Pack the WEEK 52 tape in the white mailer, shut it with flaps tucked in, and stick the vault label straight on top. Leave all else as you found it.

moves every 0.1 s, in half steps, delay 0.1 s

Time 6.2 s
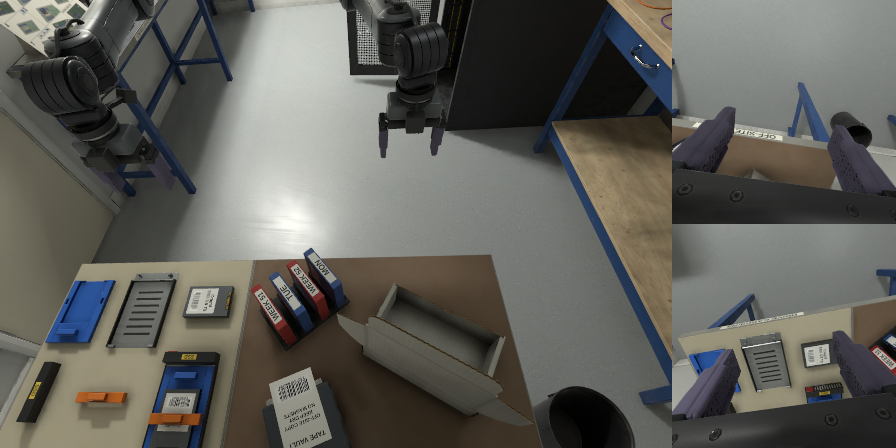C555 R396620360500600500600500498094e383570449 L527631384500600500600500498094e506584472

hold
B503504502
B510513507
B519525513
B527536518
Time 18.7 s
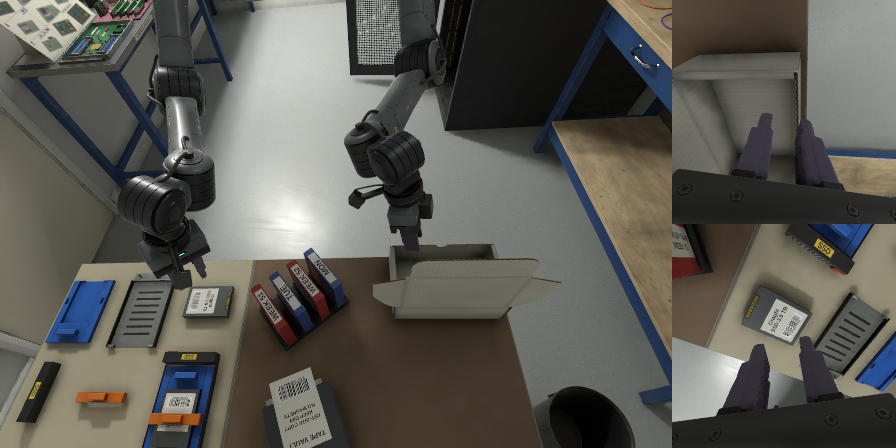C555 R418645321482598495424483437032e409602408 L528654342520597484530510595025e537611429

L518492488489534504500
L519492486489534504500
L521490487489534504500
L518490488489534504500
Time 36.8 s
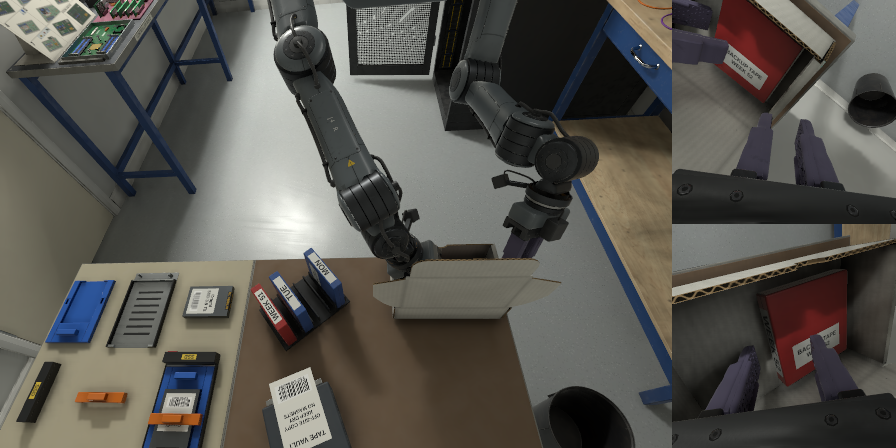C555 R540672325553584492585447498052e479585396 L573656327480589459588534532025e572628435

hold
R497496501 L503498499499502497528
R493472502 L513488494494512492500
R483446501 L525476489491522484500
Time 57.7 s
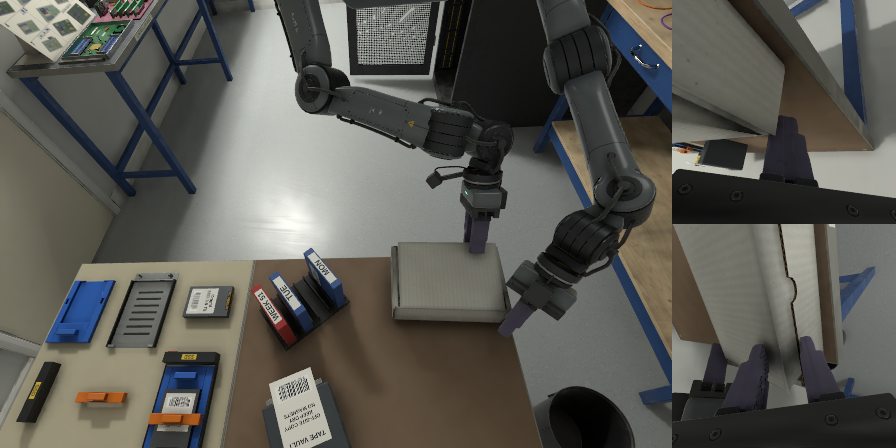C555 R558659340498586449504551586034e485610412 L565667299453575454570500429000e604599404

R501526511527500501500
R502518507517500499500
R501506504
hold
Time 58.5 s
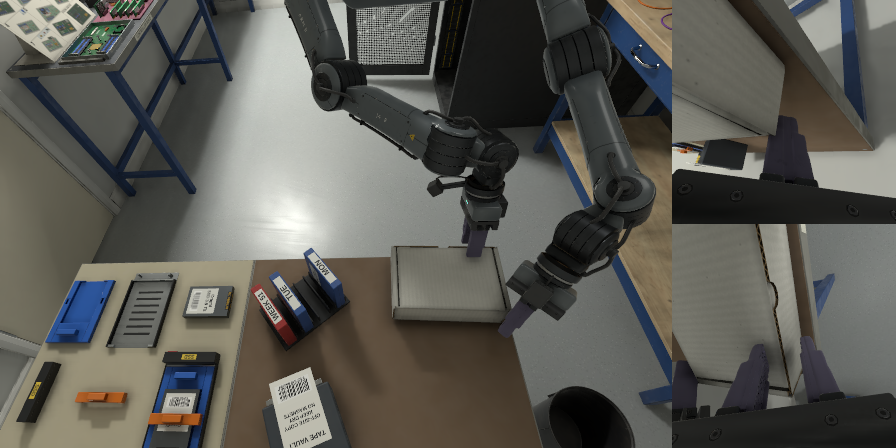C555 R558664342499594466504534594034e492608413 L565667299453575454570500429000e604599404

R457454471478498503500 L509482497
R438472452467496504500 L515476501
R427482446463496504500 L515476507
R427484446463496504500 L511476510
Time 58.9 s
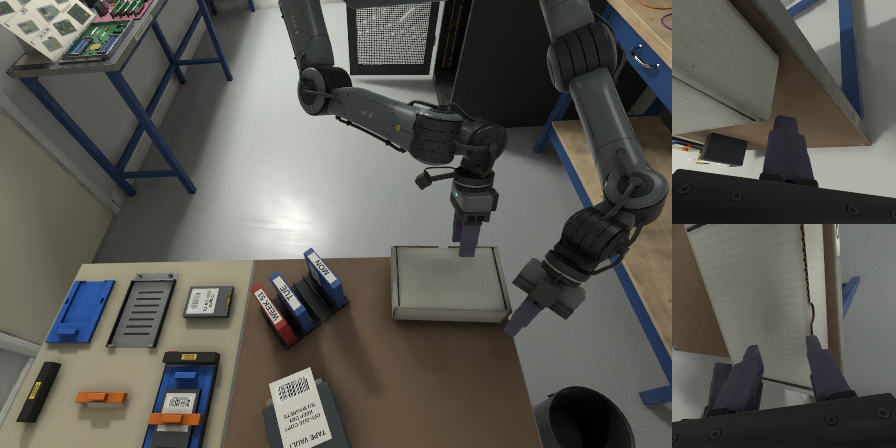C555 R550654336497587451502549587052e482610412 L567663298453575454570500428000e606598404

R428482444463496504500 L508476513500502500500
R425482441465496505500 L503474516500504500500
R419482439466494506500 L492476518500506500500
R415484440468494506500e417424472 L487480519500506500500
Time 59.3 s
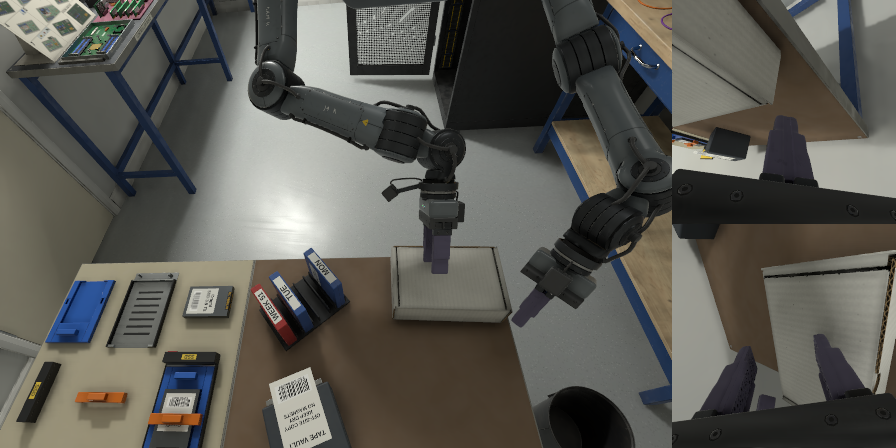C555 R533651324496570429497571570059e459602405 L569658301452575455569500427000e611601407

R413486439473494506500 L485480518500506500500
R413488437479494506500 L485482520502508501500
R413494439487494506500 L485482520502508501500
R412496441494492506500 L485480518501506498500
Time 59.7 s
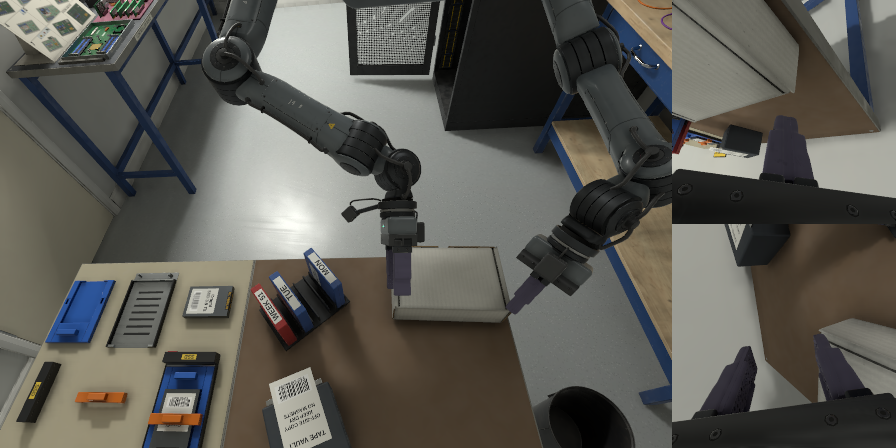C555 R514647311497554416490584554059e443588400 L566653306450575458565500424000e613602408

R414498442500492506500 L485482518501506498500
R412500441504494506500 L485482518500508500500
R414504442511494506500e481478500 L492490512
R413510444519492506500e494476494
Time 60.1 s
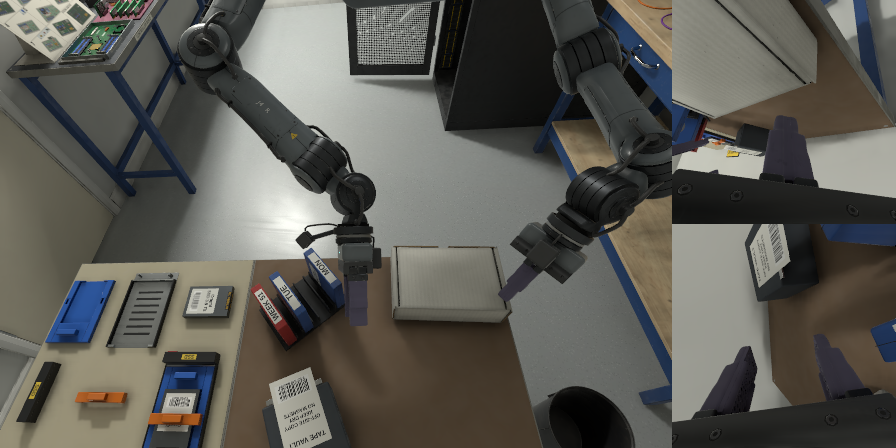C555 R494647298499552415483584552059e435582401 L562649310448576460561500421000e614603409

R413510444525492508500
R420512450527494507500 L499498497
R453508472520496504500
R485504493
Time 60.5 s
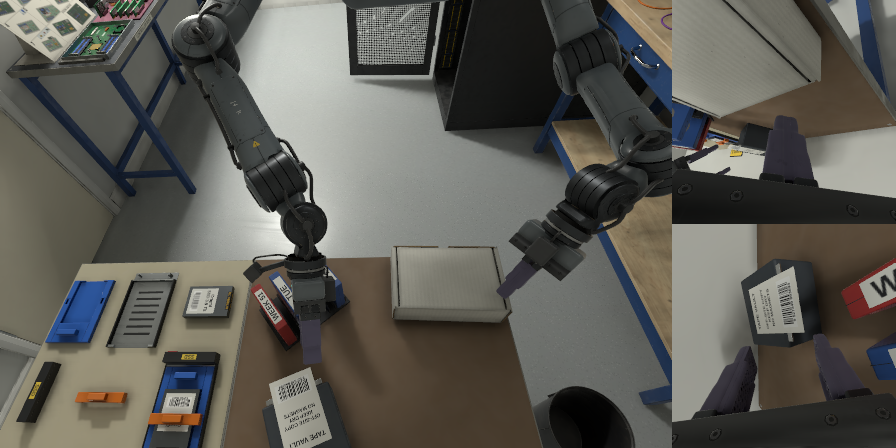C555 R475649285500566425476573564059e437578399 L562649310448576460560500420000e614604409

L501502503
hold
R501500498
R499508489
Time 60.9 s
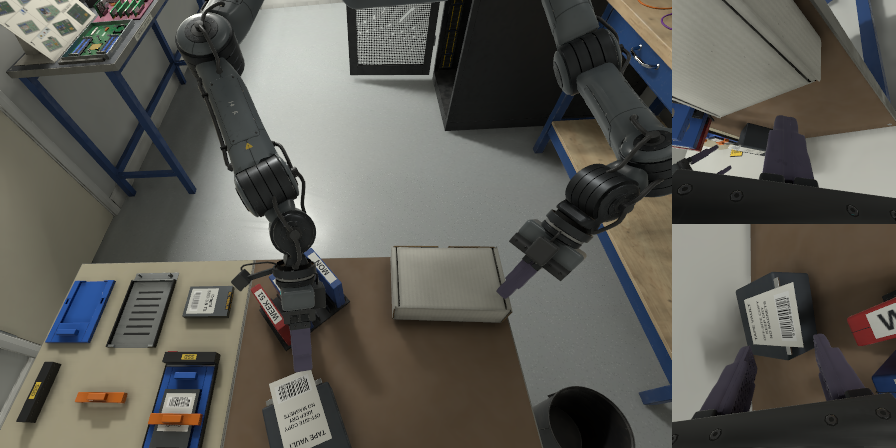C555 R473650285500569427475570566059e438577398 L562649310448576461560500420000e614604409

R501518479
R503520478500498500500
R501520479
R499520478
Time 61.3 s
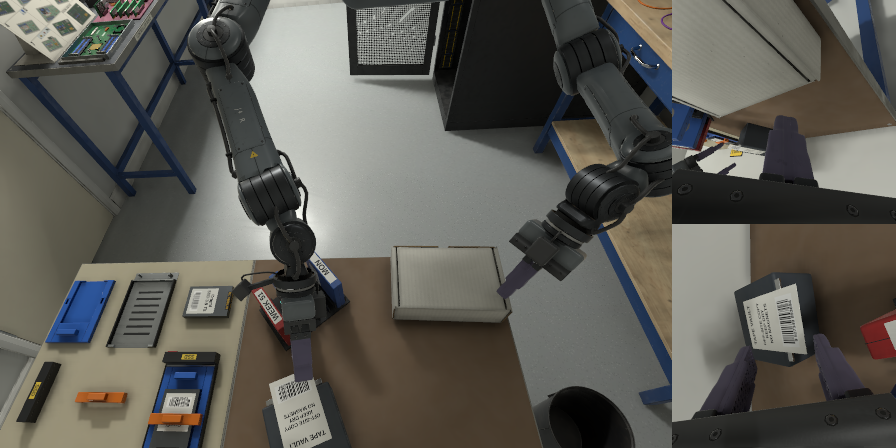C555 R474653281500569427475571566059e444579397 L562649310448576460560500420000e614604409

R501520479
R502512488
hold
hold
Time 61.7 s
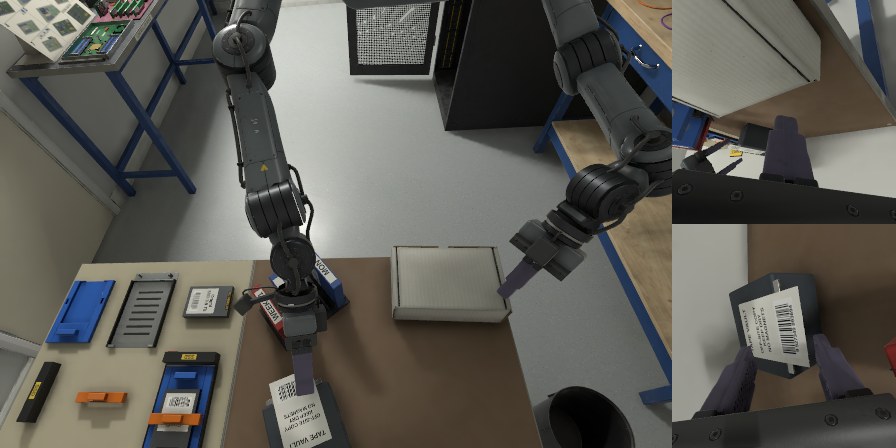C555 R474656277501569427474570566059e453581395 L562649310448576460560500420000e614604409

R498500499500500500460
R500500500500500500460
R500500500500500500460
hold
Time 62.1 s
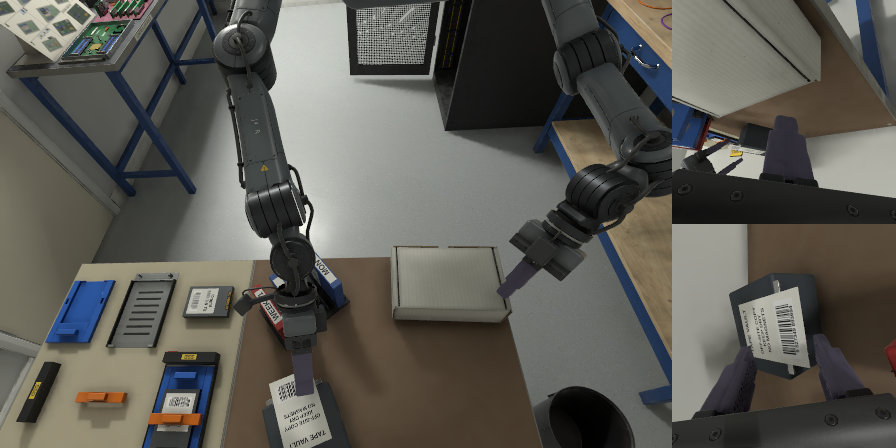C555 R473656277501569427474571566059e453582395 L562649310448576460560500420000e614604409

hold
R502500501500500500460
R501498498500500500465
hold
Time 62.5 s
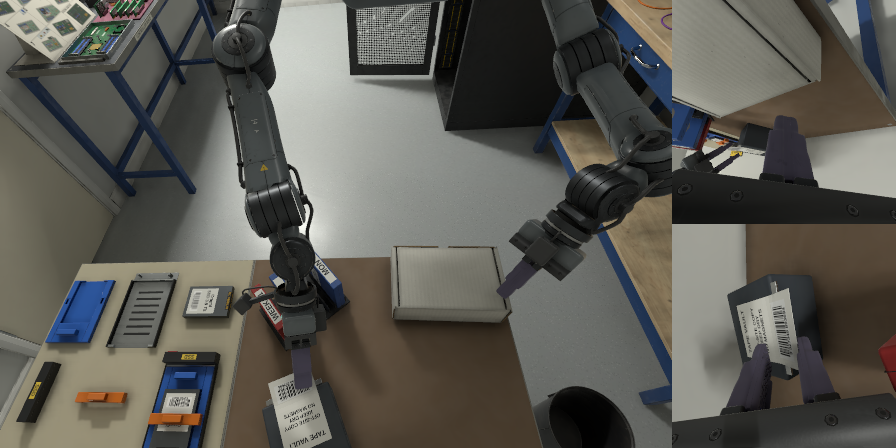C555 R473657278500569428474570567022e452581396 L562649311448576461560500420000e614604409

R504496493498500499500
hold
hold
R501514504
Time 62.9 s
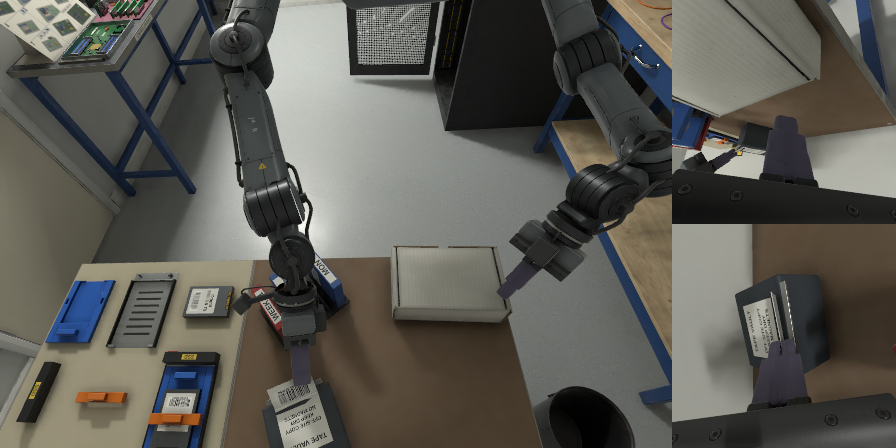C555 R473655276500568426475571565000e452581396 L562648310448576460560500420000e614604409

hold
hold
R499496508
R499478510
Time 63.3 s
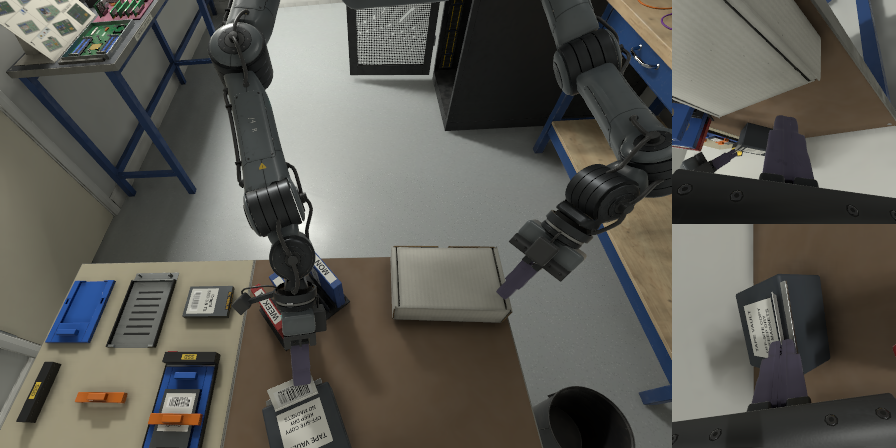C555 R473655276500567426475572565000e452581396 L562649310448576460560500420000e614604409

R498462512
R495454509
R495448509
R497440509
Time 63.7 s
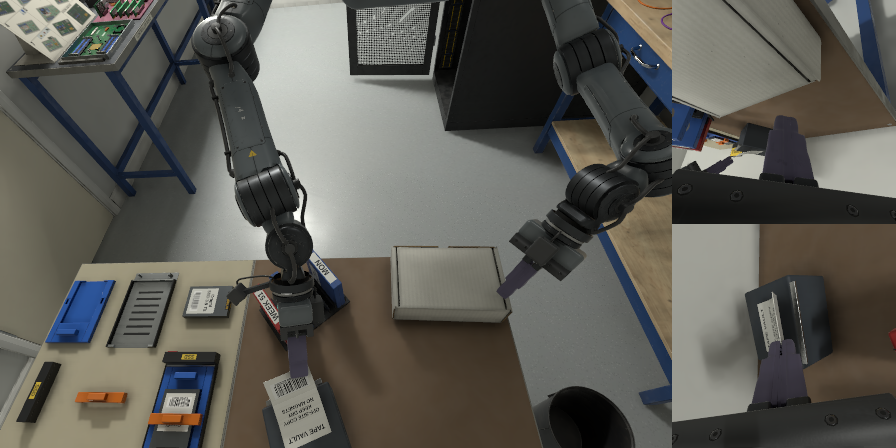C555 R473648279500568427474571566000e445577396 L562649310448576460560500420000e614604409

R496440511
R502444513e474466502
R529464527494506498500
R562488542488510498500
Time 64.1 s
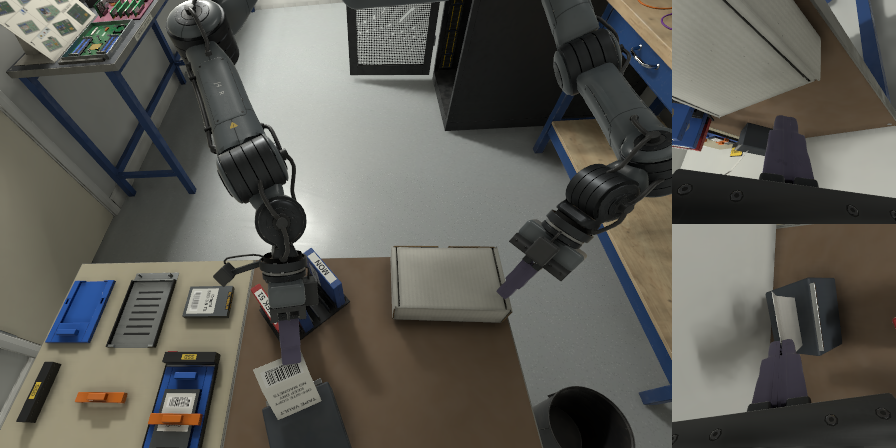C555 R472635281500568427475571566000e437570397 L562649310448576461560500420000e614604409

R583508553486512497500
R587514554486514497500
R587514554484514497500
R589514555484512497500e534524494
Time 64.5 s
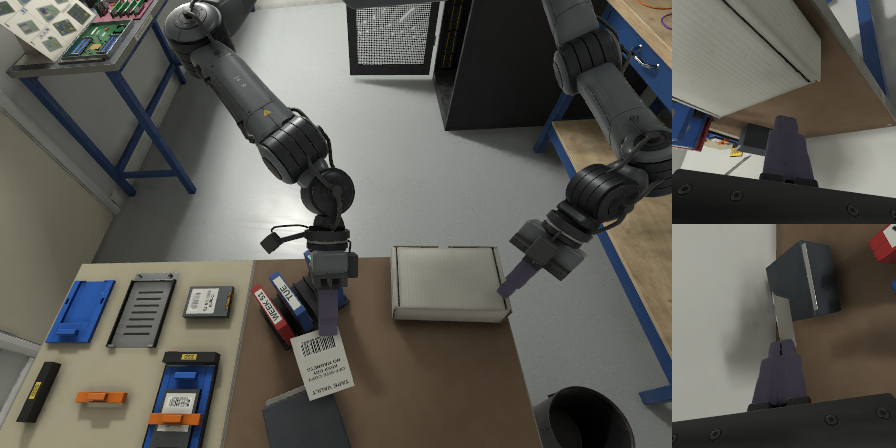C555 R488634291494561421482577561000e436573398 L562649310448576461560500420000e614604409

R589514555484512497500
R589514555484514497500
R587514556486514497500
R587514556485514499500
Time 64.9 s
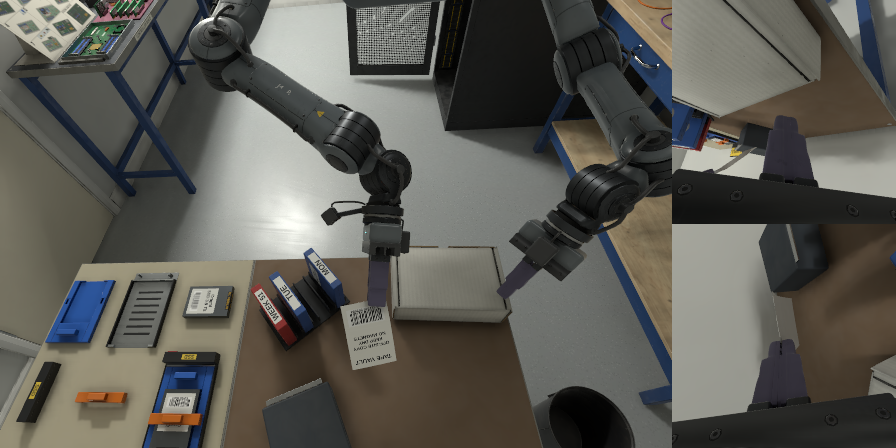C555 R508637304487551415489585552000e445580397 L562649310448576461560500420000e614603409

R587516556484514499500
R589514555484514497500
R587514556484512497500
R587512556484512499500
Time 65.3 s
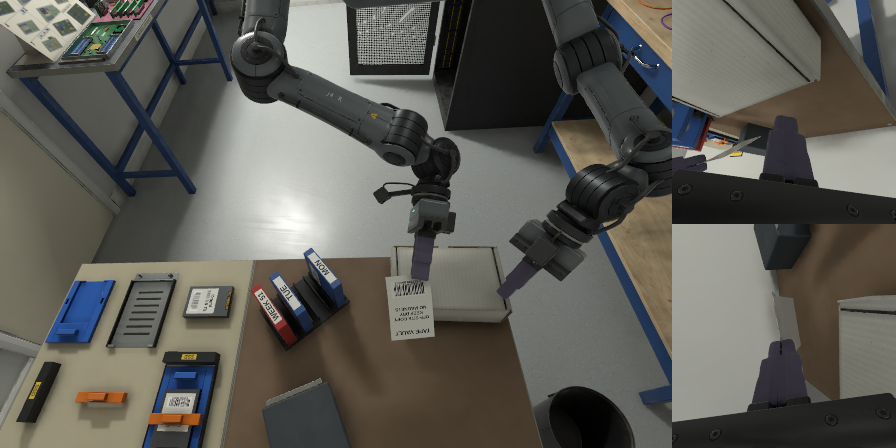C555 R528640316479541411496590543000e461586396 L562649310448576461560500420000e614603409

R587514556484514499500
R582512552486514497500
R550508534492508497500
hold
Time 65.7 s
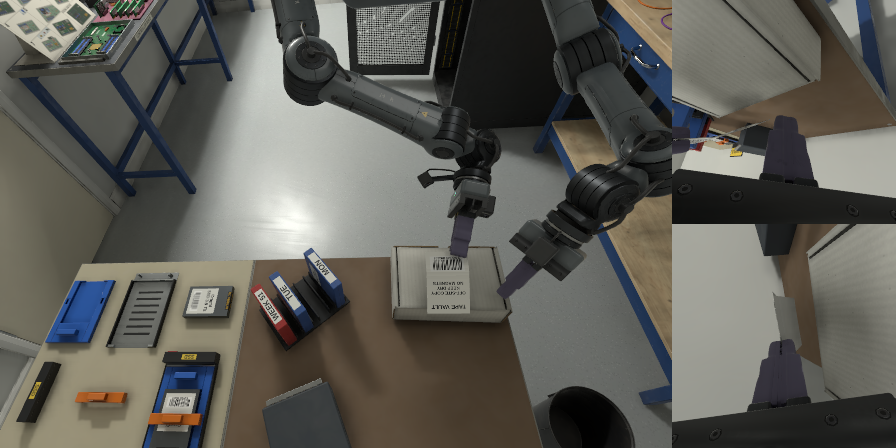C555 R546643328470531410501595532000e483591399 L562649310448576461560500420000e614603409

R496500499
hold
R502502501 L497502501
R501512509 L482506503
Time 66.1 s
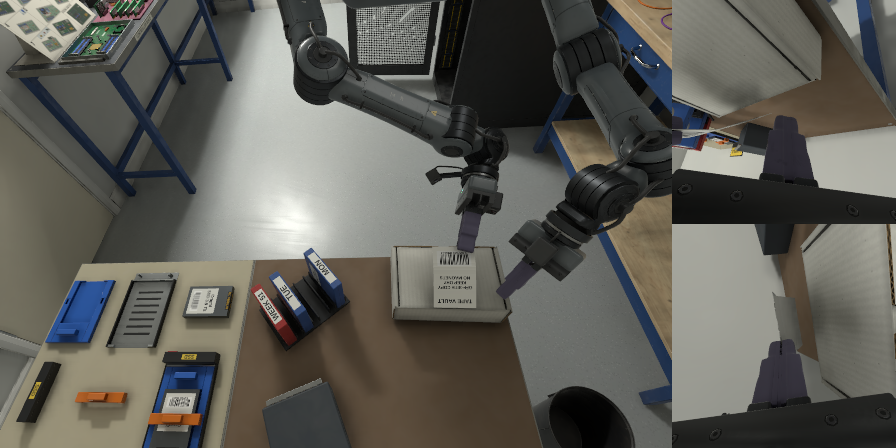C555 R548643330470530410502595531000e485592400 L562649310448576460560500420000e614603409

R499520516 L465508505
R499524516 L458510507
R502522513 L458512505
R503522511 L459510503
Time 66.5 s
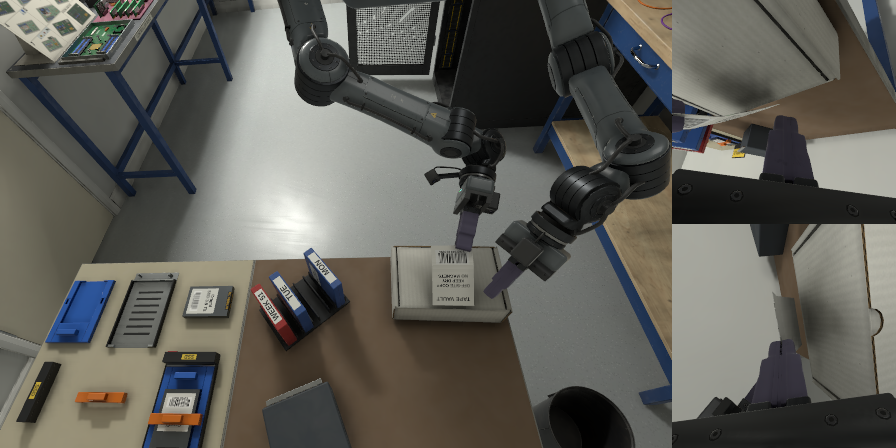C555 R548647332470530410502595531000e485593401 L556650311448576461560500420000e611605410

R501522511 L458510505
R499522510 L458512505
R499524508 L461516504
R502524507 L467524504
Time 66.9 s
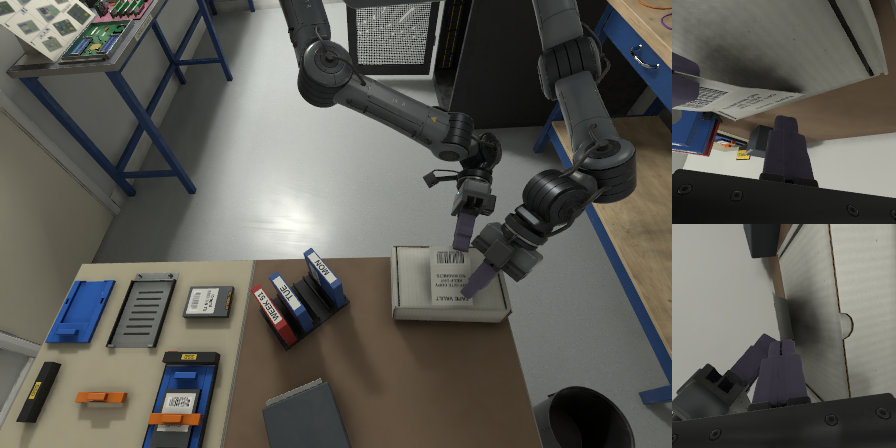C555 R549652335470530410502595531000e487595402 L546653312448576461560500420000e606607410

R502522507 L473530504
R501514504 L487528502
R499504502500500500513 L496520501
L501510498
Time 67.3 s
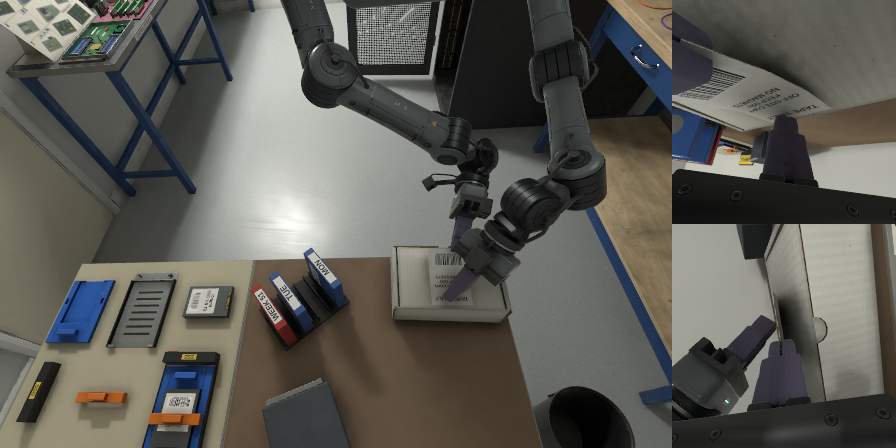C555 R549656336470530410502595531000e488597404 L541659313448576461560500420000e603609410

hold
hold
hold
hold
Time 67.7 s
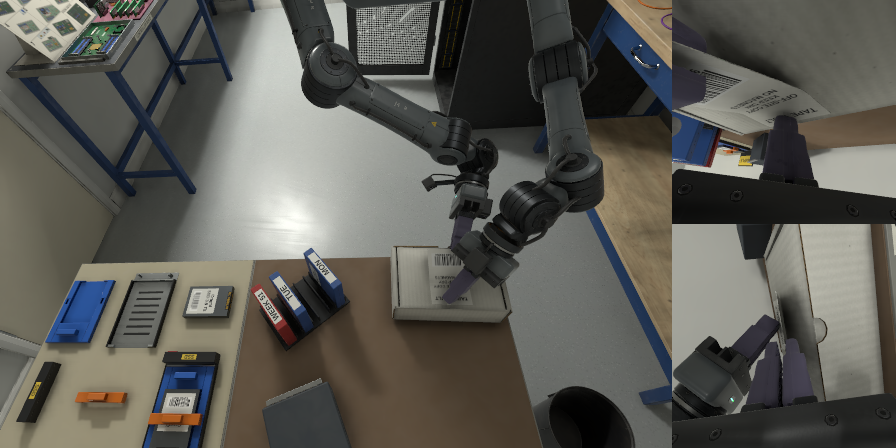C555 R549656336470530410502595531013e488597404 L541659313448576460560500420000e603609411

hold
hold
R507492523
R512486546
R506492552
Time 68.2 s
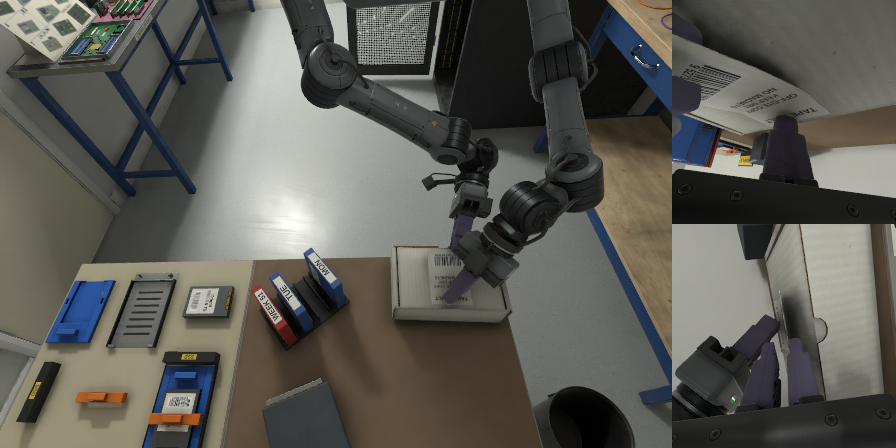C555 R549656338470530409502595531013e488597404 L541659313448576460560500420000e603609411

R488504542
R460524525
R441540508
R441544493
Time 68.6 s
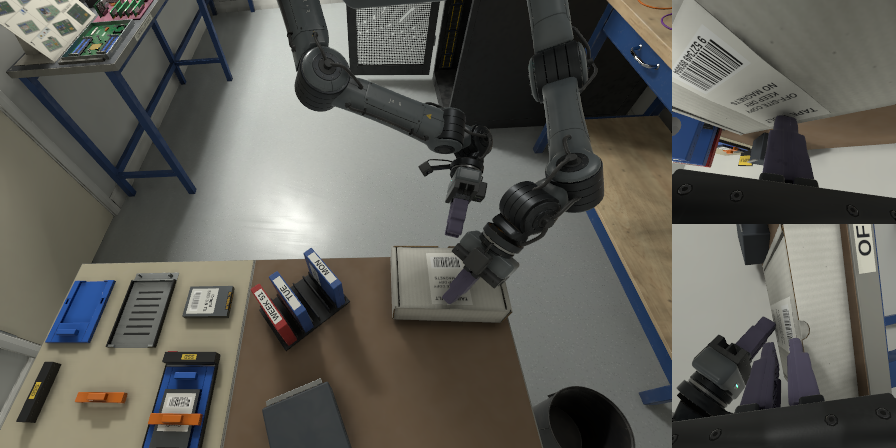C555 R547657347470530410502595531013e483599404 L541659313448576460560500420000e603609411

R460538489 L501504504
R482522492 L503504524
R492508497 L502504545
L503504556
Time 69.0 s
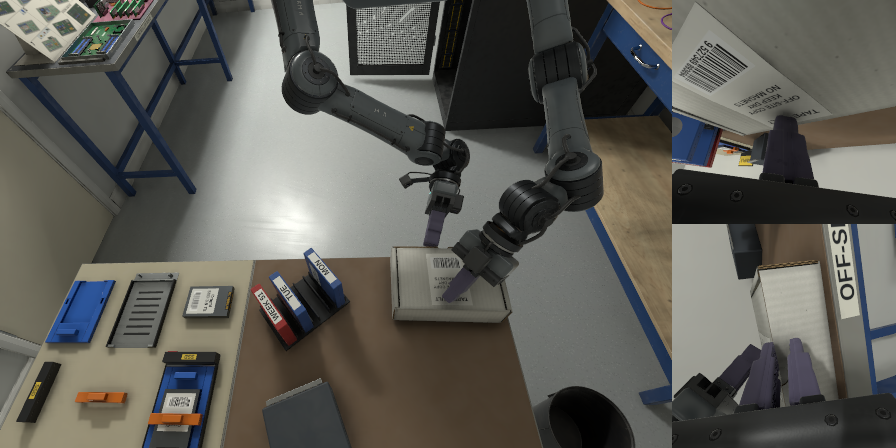C555 R538664345470530409502595531014e478599403 L541659314448576460561500420000e604610412

L503504556
L503504556
L503504556
L501502553
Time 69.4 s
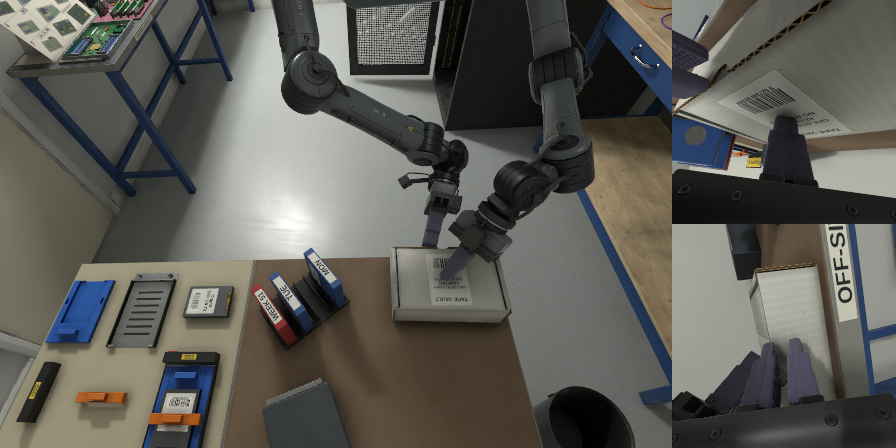C555 R537665345470530409502595531013e478599403 L542660326448576460561499420000e609618421

L501502549
L501502530
L501500509
hold
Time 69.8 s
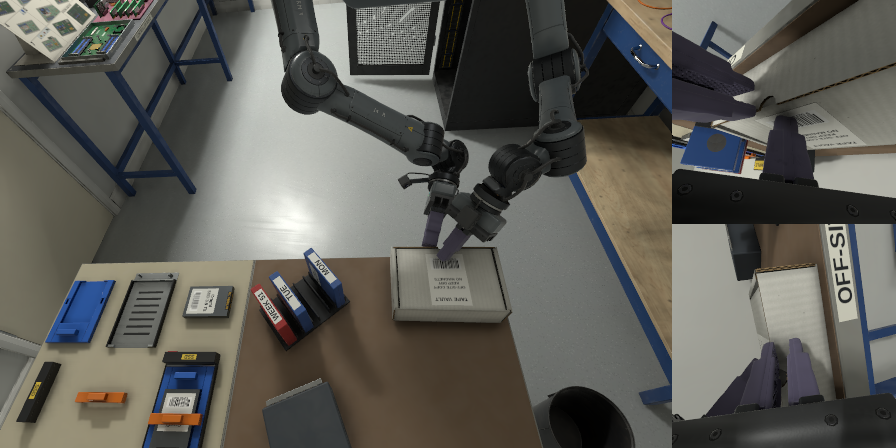C555 R537665345470530410502595531013e478599403 L542660336448576460560500420000e613622428

hold
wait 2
L499500497
hold
hold
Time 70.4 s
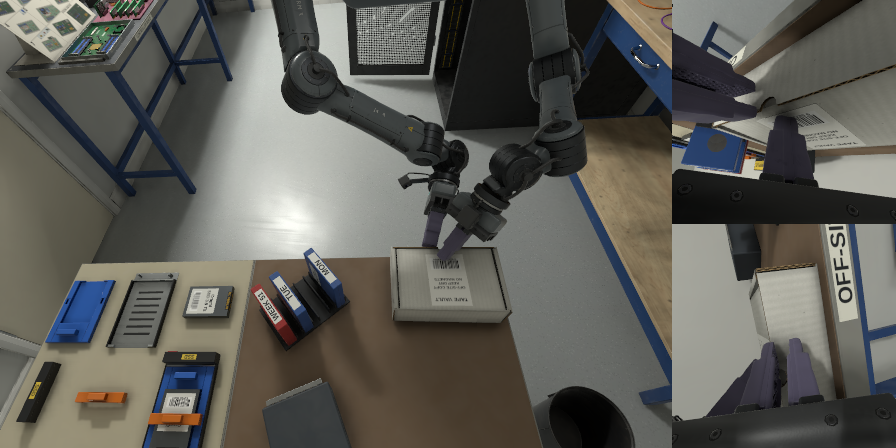C555 R537665345470530410502595531013e478599403 L542660336448576461560500420000e613622428

hold
R492498523 L510472501500498500500
R481492544 L523446501500492500500
R469480549 L547442505500482500500
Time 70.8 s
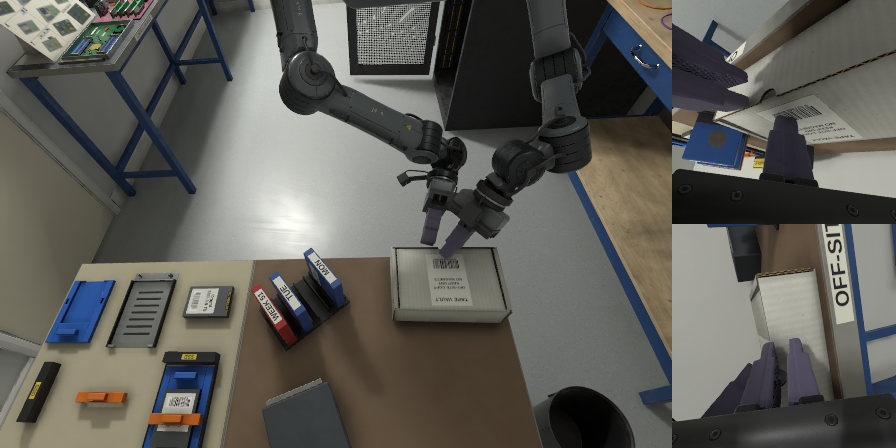C555 R536664349470530410502595531013e477599403 L543656336449576460562500421000e613622428

R460466544500500500540 L565450509502474501540
R457458540500500500540 L575454510502470501540
R457456540499500502540e444494496 L577454511500470500540
R456456538499502502540 L577456511500470500540e556482515
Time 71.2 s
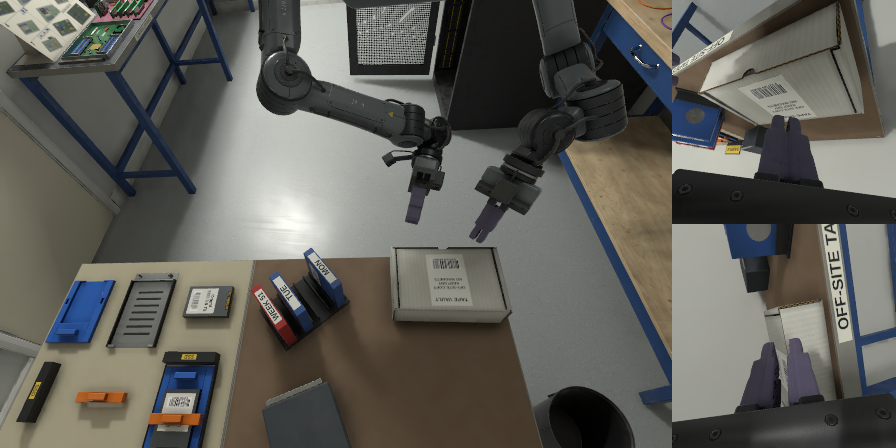C555 R528656358470530409502595531013e466598401 L558645338457576451576500435010e620621431

R458460537500502500540 L571458509500470500540e573462508
R476474522498500499540 L545472504500482500540e552470503
R492492506497500501540 L514492503500494500534
R497500501499502502528
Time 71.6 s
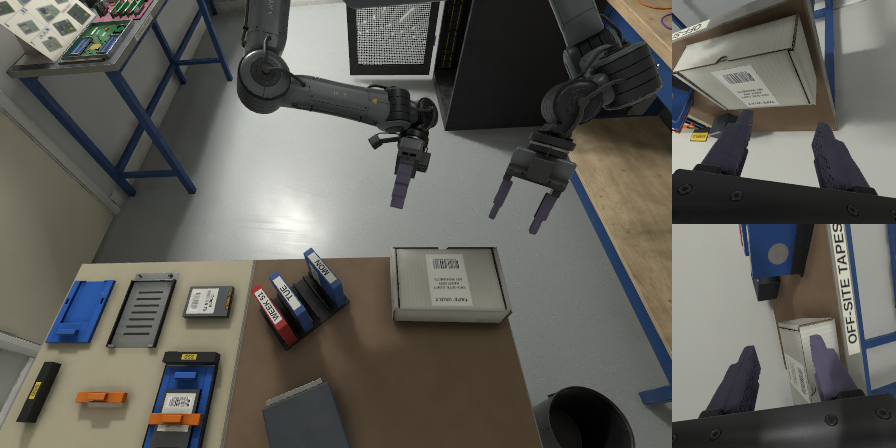C555 R521650365470530409502595531059e456596401 L570637339467576444586500449068e632616433

R500500500
hold
hold
hold
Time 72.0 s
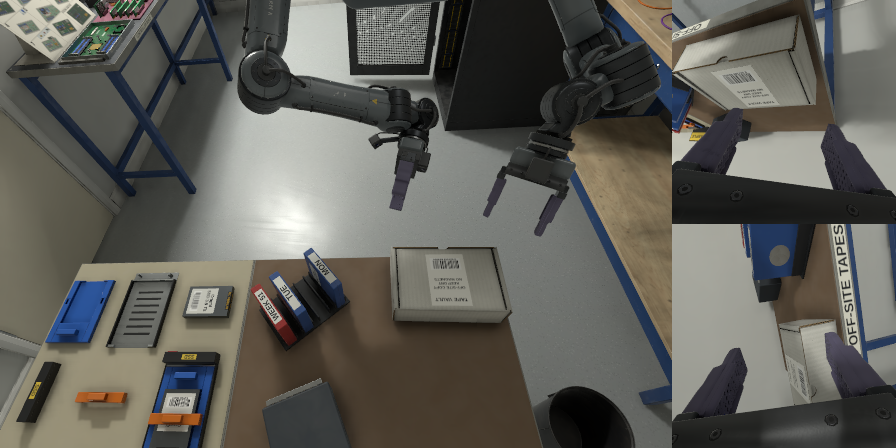C555 R521649365469530410501595531080e456596401 L570638339467576444586500449080e632616433

hold
hold
hold
hold
